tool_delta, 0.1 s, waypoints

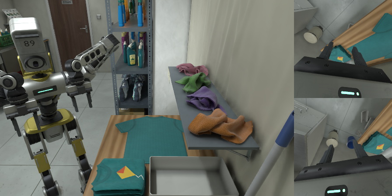R -492 476 664, 12 98 -17, 80 0 60, 60. L -321 476 854, 12 98 -17, 80 0 60, 60. Base. Camera 1559, 0 45 89, 100 1 0

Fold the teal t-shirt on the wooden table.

R500500499500499500500 L501500500500499500500 B567500500
